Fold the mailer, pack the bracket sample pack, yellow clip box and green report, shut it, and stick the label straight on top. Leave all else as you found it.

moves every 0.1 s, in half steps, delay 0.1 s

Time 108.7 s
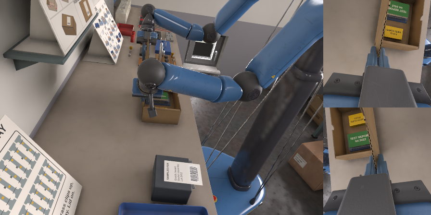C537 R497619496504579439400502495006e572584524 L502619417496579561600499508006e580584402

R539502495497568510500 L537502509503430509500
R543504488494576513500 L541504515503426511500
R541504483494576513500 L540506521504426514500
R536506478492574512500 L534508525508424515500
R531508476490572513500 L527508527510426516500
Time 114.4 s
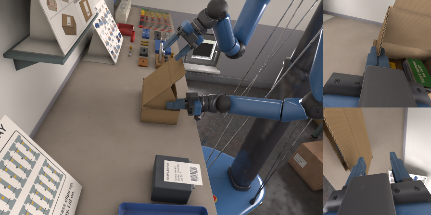C537 R521591457441581497420441494056e600592505 L524632431401512493493500600006e644590399

R504500461
R500500494
hold
hold
hold
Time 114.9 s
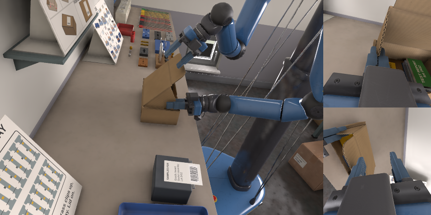C537 R522591445441581496419441495056e597590498 L524632431401512493493500600006e644590399

hold
R515512500
R529526503
R530534503501500496500
R524538503500500492500
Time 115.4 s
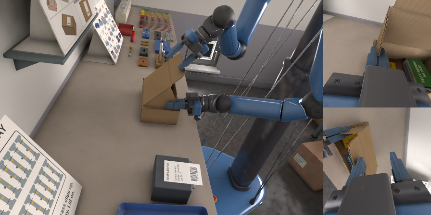C537 R525594445441581496419441495056e600591501 L524632431401512494493500600006e644590399

R518548502500500487500
R508554500502500486500
R496556501502500486500
R487556500500500485500
R479548500501500484500
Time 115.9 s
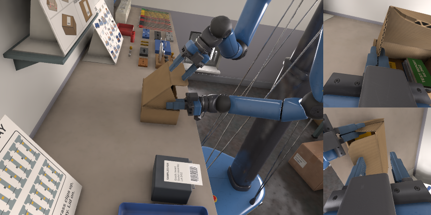C537 R529606445451587497413451494056e602592503 L523632431401512493493500600006e643590399

R473540500501500477500
R471534499502502473500
R471526497502500473500
R482514498501500484500
hold
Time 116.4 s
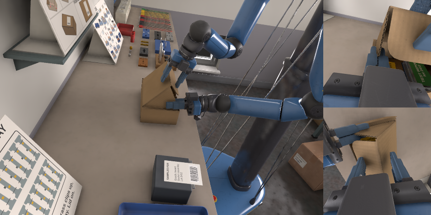C537 R524617445472596499404472493056e593589499 L523632431401512493493500600006e643590399

hold
R498500499
R498500499499500502477
hold
hold
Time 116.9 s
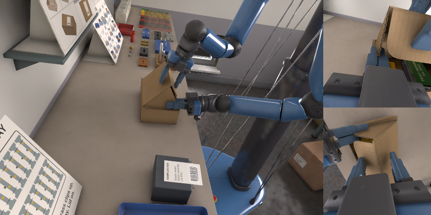C537 R523617445474597499404474493056e592589498 L523632431401512493493500600006e643590399

hold
hold
hold
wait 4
R498502499500500500497
hold
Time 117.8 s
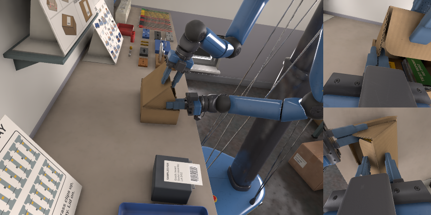C537 R523617445474596499404474493035e592589498 L523632431401512493493500600006e644590399

hold
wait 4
L500500500500500500510
hold
hold
hold
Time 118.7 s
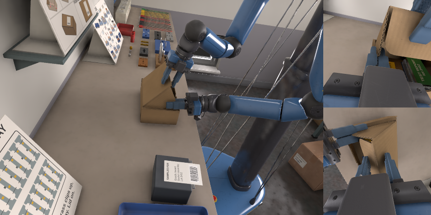C537 R523617445474596499404474493034e592589498 L523632431401512493493500600011e644590399

L518498502
L551494503
L566492502499500496500
L559492498500500487500
R502504501499502502500 L539492483500500492500
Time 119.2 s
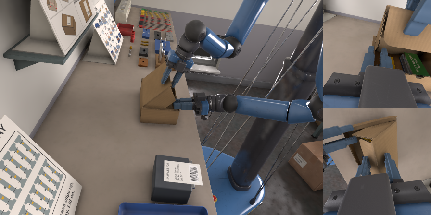C537 R522617445474596499404474493034e592589498 L533631432401514493493500600016e647588391

R506508500500502508500 L519492458500500506500
R515520500498500520500 L507488444
R522532503498500535500 L498482441
R524540503498500541500 L493478443501500498500
R522540503497500543500 L493476443499500496500
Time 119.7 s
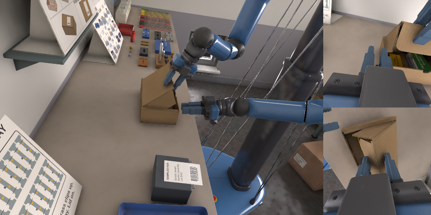C537 R525621445459591498409459494034e600592504 L538628421401514494493500600016e660583393

R518538503498500539500 L493482456499500496500
R512538502498500535500 L496496478
R508528500499500525500
R504514499499500510500
R500504500499500502500
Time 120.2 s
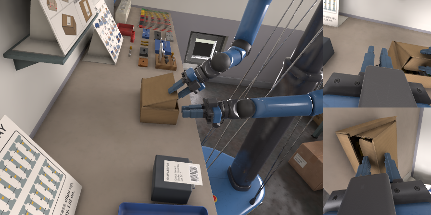C537 R530630446431572496428431495034e612594516 L537625412402517494494500600016e667581407

hold
hold
R512508502503500471522
R525514501503500444500
R521510500504500434500
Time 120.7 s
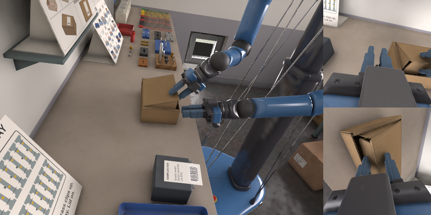C537 R532632446441581497419441495034e611594515 L537625412402517493493500600016e667581407

R515506500504500432500
R511510499503500436500
R508518500503500444500
R506526500502500461500
R502528501502500480500
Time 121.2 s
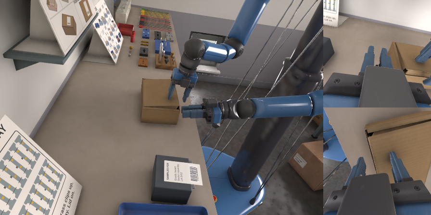C537 R535635446494600499400494493056e596591502 L537625412402517493493500600016e667581407

R502520501500500492500
R502510501
hold
hold
hold
R500496500501500498460 L488496498494502498512
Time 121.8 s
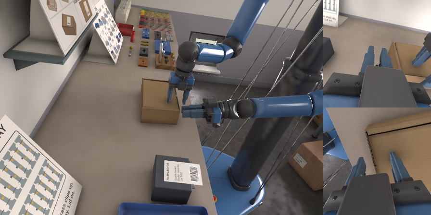C537 R535638446499600500400499493056e594590500 L537625412402517493493500600016e667581407

R502490501501500498460 L478492495489506496500
R500484500500500500460 L475492494486506498500
R500482500500500500460 L476494497486506498500
R500482500500500500462 L478492497486508498500
R500482500 L480494496486506498500
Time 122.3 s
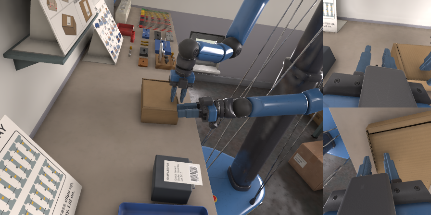C537 R536636446500600500400500493023e593589500 L532623411402518496498510599028e664583411

R500482500 L485496495490504497500
R500482500 L490496497494502498500
R500484500 L496498499
R500488500
hold
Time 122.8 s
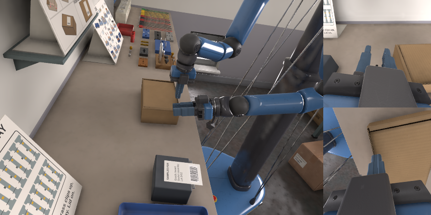C537 R536631446500600500400500493000e593589500 L528622410402520497501518598028e661585413

hold
R487498515498500499500 L483502495489504495500
R475496528494500498500 L466502489478510491500
R469494532495500496500 L458500487473514492500
R468494534495500496500 L458500487473516492500
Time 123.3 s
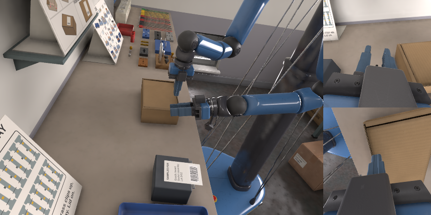C537 R533630449501600498400500493000e592589501 L524622409403523499505526596028e658586415

R468494536492498498500 L455502484469518491500
R458492548490498497500 L444504478463526491500
R449490557486498498500 L436502472457534491500
R440490565484498499500 L449502455450538493500
R434490570481498500500 L477502434447542494500
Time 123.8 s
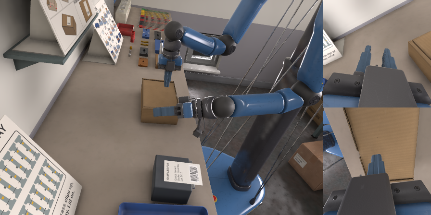C537 R522627461504599489400503491000e587589505 L510623403406533511529555579028e641592418

R433488573483498501500 L516500428448548500500
R432486577486500504500 L555498431448552507500
R451488558491500503500 L575496435451554516500
R480494525 L578494438455554524500
L575496440461556532500
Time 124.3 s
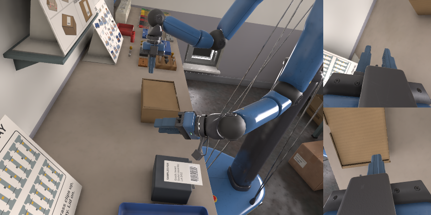C537 R504625480503597474401501490000e578586512 L517622384415540534549584524028e626594417

L573496441467556540500
L580496437475530532500
L591494430487488515500
L601492431495460503500
L608490435496450499500
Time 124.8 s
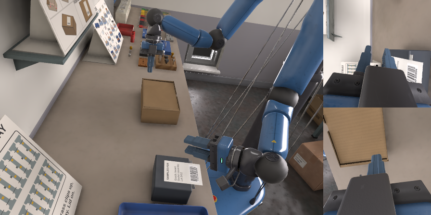C537 R503625480503597474401500490000e578586512 L539621366418530548527595486028e620594411

L581494456498462499500
L531500482
L501502496501496498500
hold
hold
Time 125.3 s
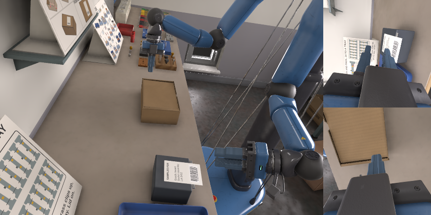C537 R504624481503597474401500490000e578586512 L556619356408531525530595492028e622594420

hold
hold
R501496503 L501500503
hold
R500500500
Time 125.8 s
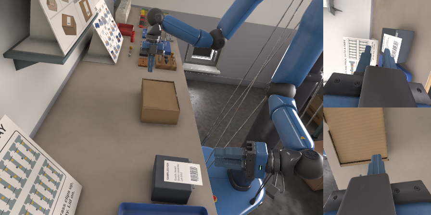C537 R504624481503597474401500490000e578586512 L556619356408531525530595492028e622594421

hold
hold
L505528497
L506558494500502500500
L507566492500504500500
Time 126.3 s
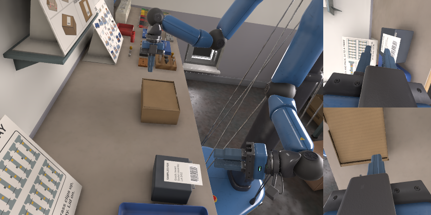C537 R504624481503597474401500490000e578586512 L556622356408531525530595492028e621594420

L500564492500504500500
L476546495
L456526499500502500500
L460512502
L472504502
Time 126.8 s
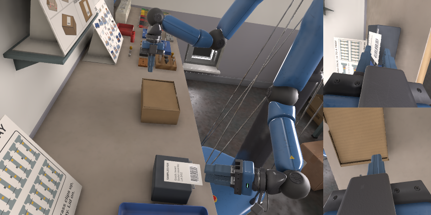C537 R504624481503597474401500490000e578586512 L552636354409530528529595492028e621594413

L485500500
hold
L500498500
hold
hold
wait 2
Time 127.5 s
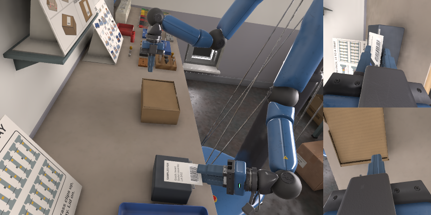C537 R504624481503597474401500490000e578586512 L548637355409531528529595491028e620594412

L499500497
hold
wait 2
L502500501500500500472
hold
hold
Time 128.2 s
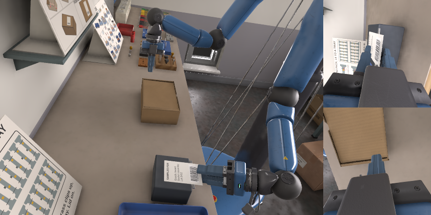C537 R504624481503597474401500490000e578586512 L548637354409531528529595491028e620594412

hold
hold
hold
R504500501500502500500 L500498500
R510500501499504502500 L504492501
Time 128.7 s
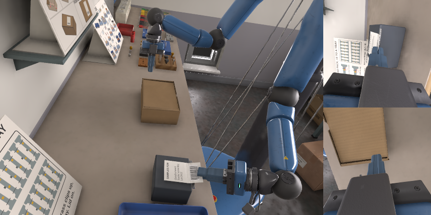C537 R504624481503597474400500490000e578586512 L548636354409530528528596492000e620594412

R510500501499504502500 L515478498499500502500
L534464498503500511500
L551464499505502516500
L559474499505502516500
L561482498505500516500
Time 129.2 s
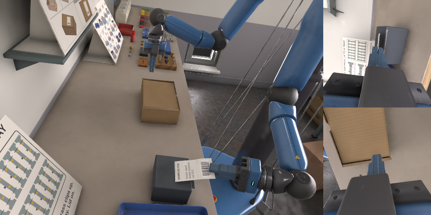C537 R506624481501597474400499492000e580587513 L557629354407522528521598494000e621594413

L561484498505500518500
L520486508502506513500
L447490528497514503500
L397492541493510496500
L383494545489494495500
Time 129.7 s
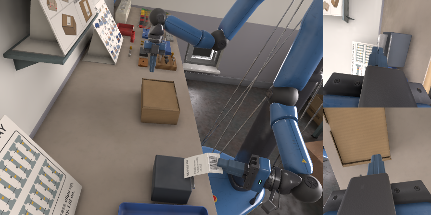C537 R506624481501597474400499492000e580587513 L557626358407513534511599494000e620594413

L385494546491484495500
L385492546494484498500
L386492544496484501500
L386494542496484501500
L392494550498486499500
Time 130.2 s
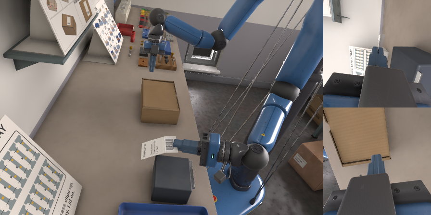C537 R505624482501597474400499492000e580587513 L524624370404517522515598489000e626594420

L402492566501486503500
L429494587501486503500
L469496608502486501500
L503496618504488499500
L526498619506490500500
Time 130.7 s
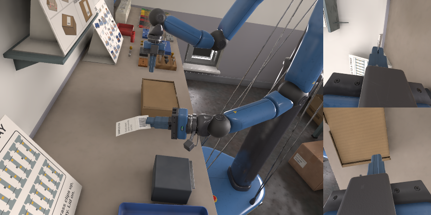C537 R505625481502597474400500492000e580587513 L505623394402517510516598492000e632593418

L535498618504494499500
L536500614504498499500
L534500613
L533500615504500501500
L533496617503502503500
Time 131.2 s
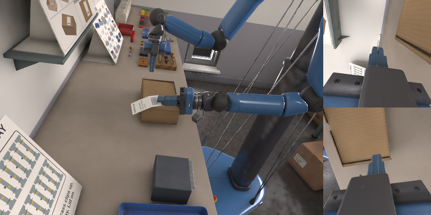C537 R506624481501597474400499492000e580587513 L514623426402517506517599496000e647590409

L535498618503502505500
L535498622503506503500
L536498626504520501500
L529506608501526503500
L514526557499516502500
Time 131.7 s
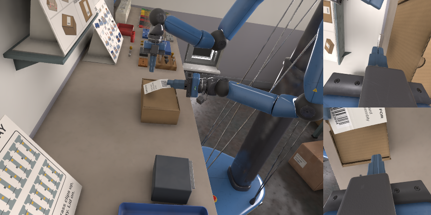C537 R505624481501597474400499492000e580587513 L524623459402514515514599498000e637591397

L503536516500506500500
L504532501
L508526500
L508522500
L506516502
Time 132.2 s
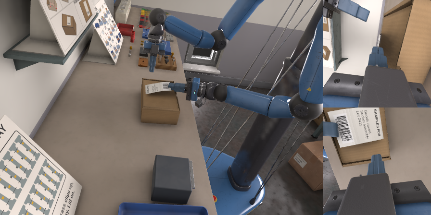C537 R505624481501597474400499492000e580587513 L526631464403513519513599498000e634592398

L502508501
hold
hold
hold
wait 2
R498500499
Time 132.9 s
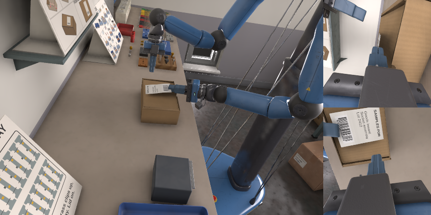C537 R505624481501597474400499492000e580587513 L527633464403513519513599497000e633592398

hold
hold
R501504463
R500508425
R500510414
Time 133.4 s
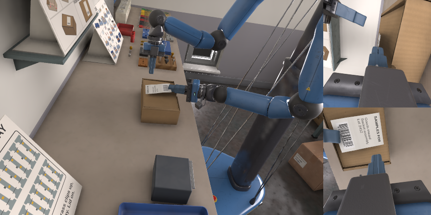C537 R505625476502597474400500492000e580587512 L527633464403514519513599497000e633592398

R500514418
R501534437
R501554463
R501550484
R501532496
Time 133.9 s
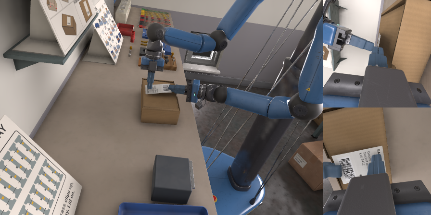C537 R505635459502597474400500492000e578585505 L527633464403514519513599497000e633592398

R500516500
hold
hold
L502500501500502500516
hold
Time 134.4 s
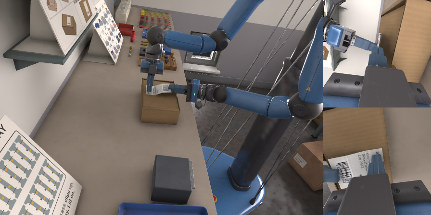C537 R505637458501597474400499492000e578585505 L527633464403514519513599498000e633592399

hold
hold
hold
hold
L505500497
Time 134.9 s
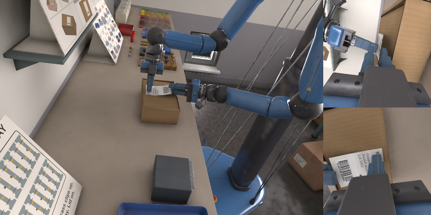C537 R505637458501597474400499492000e578585505 L527633464403513520513599498016e633592398

L518500495
L530500491
L534498483
R506500502 L530496470
R512486502 L523494453
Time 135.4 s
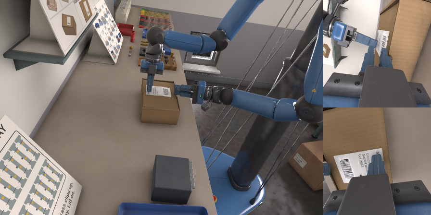C537 R505637458501597474400499492000e578585505 L534632461403514520513599498016e636591393

R529480503 L518494443
R551488503 L518492441
R551506503 L516492455
R529522503 L508496480
R508524502
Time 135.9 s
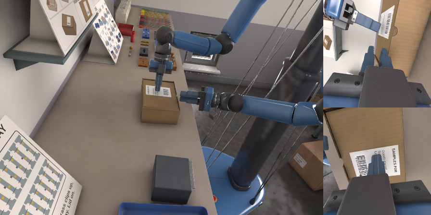C537 R515636459501597474400499492000e586589507 L539631447403514520513599497016e647586387

hold
R502500501
R508486500
R525480501
R547488504
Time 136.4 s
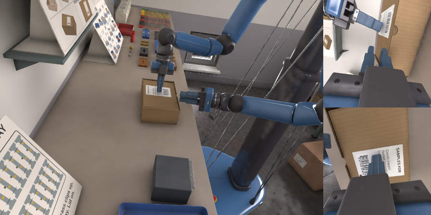C537 R517635459501597474400499492000e588589508 L538631447403514520513599498016e648586387

R549506505
R527522502
R506524500
hold
R498508499
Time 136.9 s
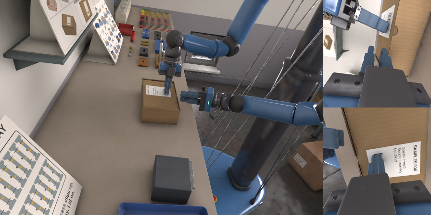C537 R525637460501597474400499492000e595592510 L539631447403513520513599497016e648586387

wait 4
L496500499
hold
L496500499
hold
hold
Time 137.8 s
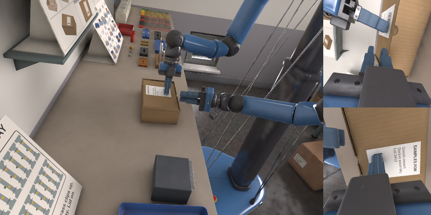C537 R525637460501597474400499492000e595592510 L539631447403513520513599497016e648586387

R495472517500500500540 L505482476500500500534
R489440536500500500540 L510462453
R484438560500500500540 L515456444
R481454582500500500540 L516456448
R478462592500500500540 L511472470
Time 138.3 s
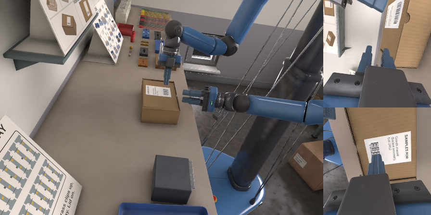C537 R523628468501597474400499492000e594592512 L540624439403514520514599498031e659582388

R480466586500500500540
R486480552
R493496517
hold
hold
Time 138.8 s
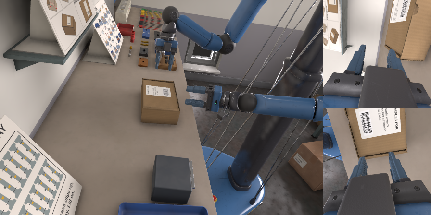C537 R518621485501596474400499492050e592591515 L542621435403514520513599497050e664580391

hold
hold
L501500503
L502500501
hold
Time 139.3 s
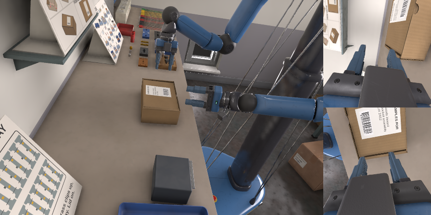C537 R519621485501597474400499492050e592591515 L542621435403513520513599497050e664580391

hold
hold
hold
hold
hold
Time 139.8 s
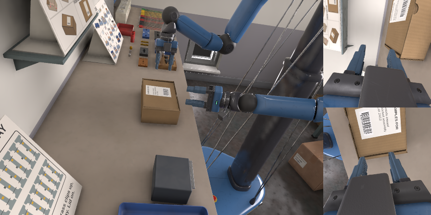C537 R519621485501597474400499492050e592591515 L542621435403513520513599497050e664580390

hold
hold
hold
hold
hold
